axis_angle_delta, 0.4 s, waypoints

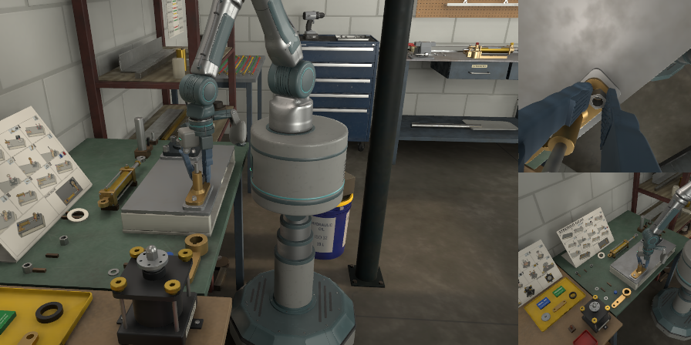R 252 380 929, -1 -1 -100, -85 -53 1, 18. Base. Camera -32 1458 1441, 11 -91 -41, -99 -12 0

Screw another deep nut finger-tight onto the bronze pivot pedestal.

position: 0.0 0.2 -0.1; rotation: 0.00 0.00 -1.00 18.1; gripper: 0.0
base: 0.0 0.0 0.0
